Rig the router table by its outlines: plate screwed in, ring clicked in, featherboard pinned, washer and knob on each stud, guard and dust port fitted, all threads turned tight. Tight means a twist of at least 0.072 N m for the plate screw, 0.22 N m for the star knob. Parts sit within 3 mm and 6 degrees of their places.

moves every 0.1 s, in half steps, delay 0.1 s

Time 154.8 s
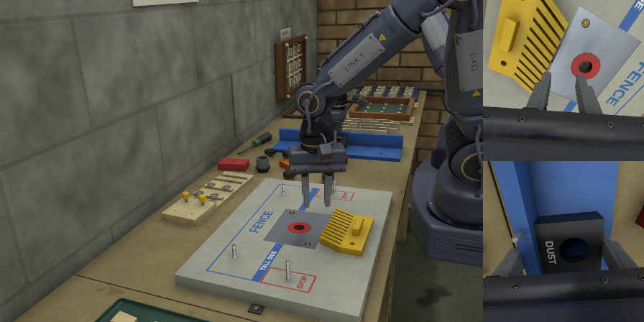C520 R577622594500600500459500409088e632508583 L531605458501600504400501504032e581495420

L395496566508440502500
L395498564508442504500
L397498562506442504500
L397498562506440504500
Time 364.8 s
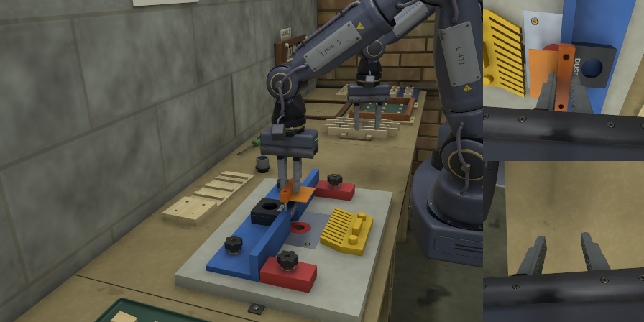C520 R589595552501600500401501517046e653492556 L521598460500600500410500543017e578494431

L500506498
L500508498
L502508498
L504510498
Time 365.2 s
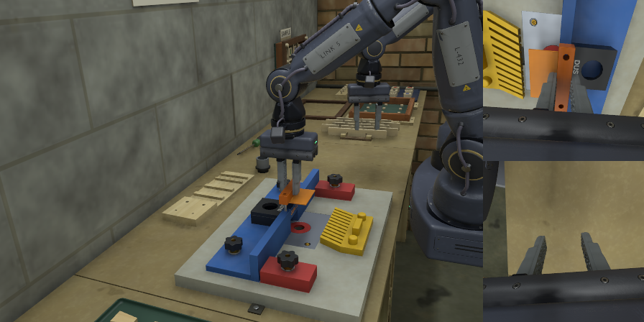C520 R589595552501600500401501517046e653492556 L520599460500600500410500543017e577494432

L502512500
hold
hold
hold
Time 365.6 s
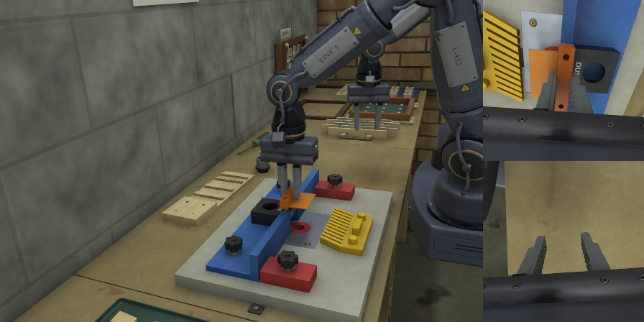C520 R589596552501600500401501517046e653492556 L520601460500600499410500543017e576495433

L502508500
L502518500
L502514500
hold
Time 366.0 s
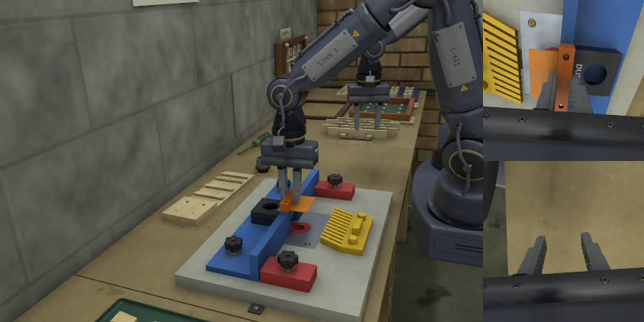C520 R589595552501600500401501517046e653492556 L520604460500600500410500543017e575495433

hold
L502500500500500500510
L502500500500500500509
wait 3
L502500498
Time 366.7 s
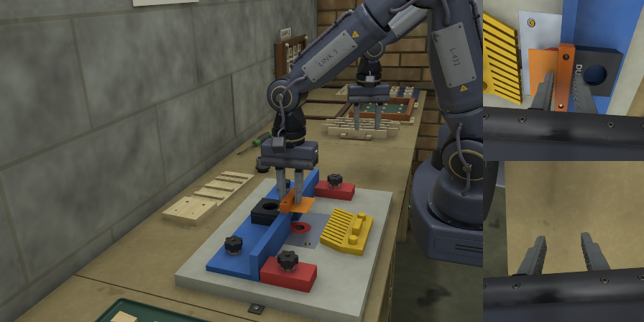C520 R589596552501600500401501517046e653492556 L520604460500600500410500543026e575495434

L502490498
L502474498
L500466512500498500530
L499468532500492500500
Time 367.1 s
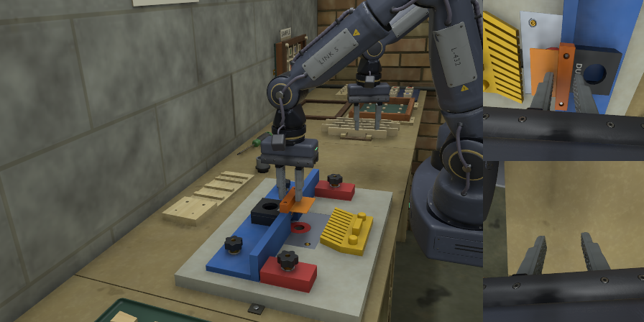C520 R589596552501600500401501517046e653492556 L520601460500600500410500543026e576495433

L495480562500484500500
L490492594500476500500
L490502614500472500500
L492508620500470500500
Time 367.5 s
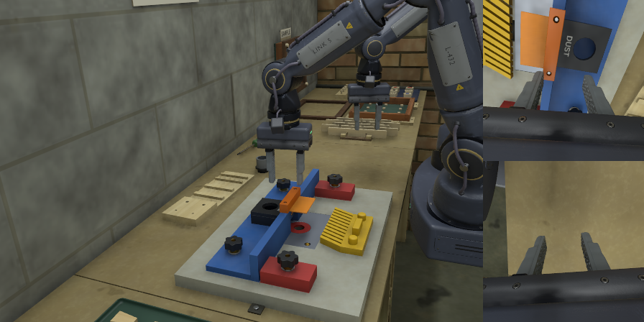C520 R589595552501600500401501517046e653492556 L519597473500600499405500532056e574495439

L492510620500470500500e474520592
L490510620500470500500e480526596
L490512624502468502500
L490514618502470502500
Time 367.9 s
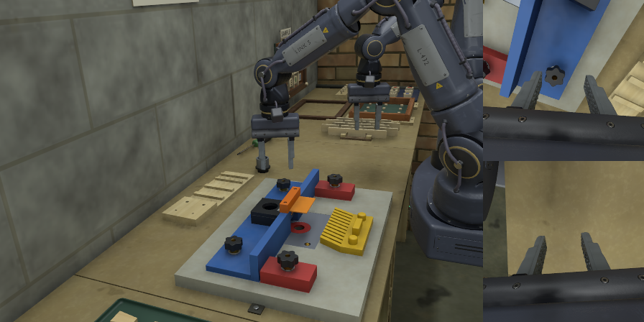C520 R589595552500600500401501517046e653492556 L517599500501600499400501510056e569500459

L490514620502470500500
L490514622502468500500
L488514620500468500500
L490516618500470500500
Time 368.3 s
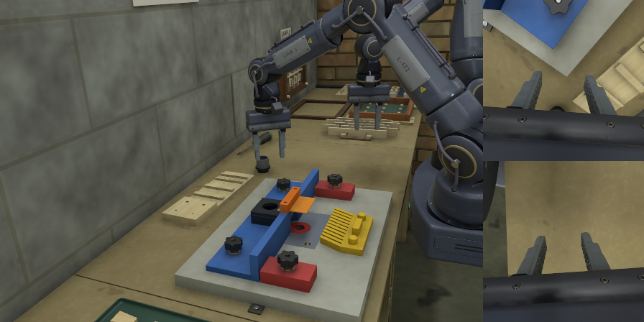C520 R589596553500600500401501517046e653492556 L515602527501600499401500486056e566510478

L490520614502472502500
L490522608502472502500
L490526584502478500500
L493528544502488500500
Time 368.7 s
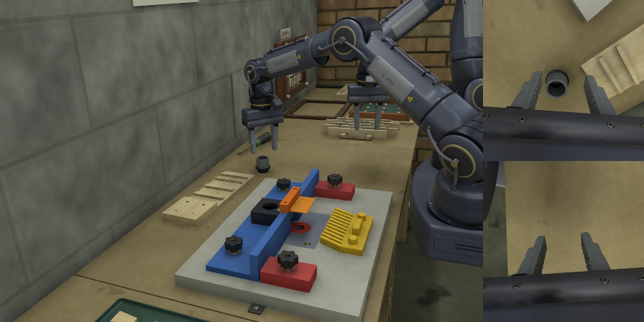C520 R589596553500600500401501517046e653492556 L513607552501600499407500464056e563527496

L498520516
L500508504
hold
hold
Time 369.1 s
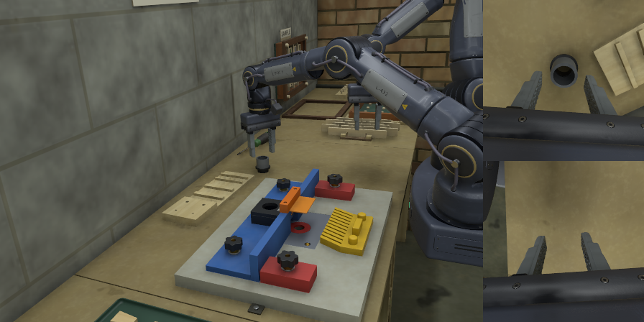C520 R589596553500600499401501517046e653492556 L512612559501600499409500459056e561535501

hold
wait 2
L500498494
hold
hold
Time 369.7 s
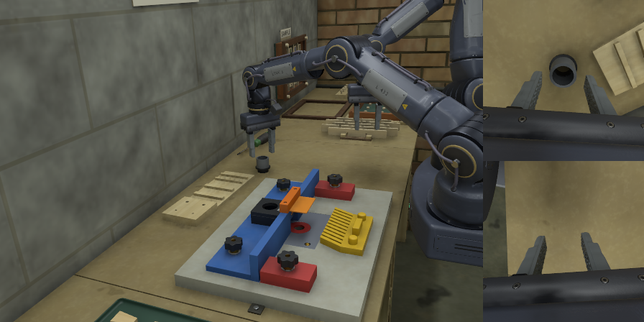C520 R589596553500600499401501517046e653492556 L512612558501600500409500459056e561535500

L502498498
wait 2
L502506498
L502516498
L502524498
L502524498
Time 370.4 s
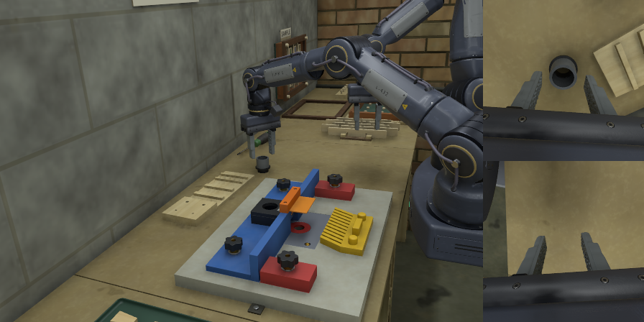C520 R589596553500600499401501517046e653492556 L512613558501600500409500459056e561536501

L502522498
L500518498
L500510498
hold
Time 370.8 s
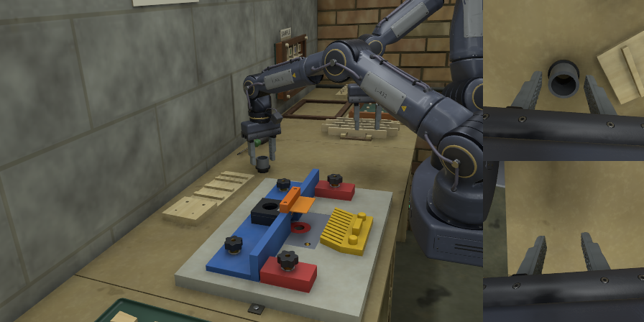C520 R589596553500600499401501517046e653492556 L512618558501600500409500459056e561537501

hold
L502498498500500502460
L502498498500500502460
L500498498500500500460
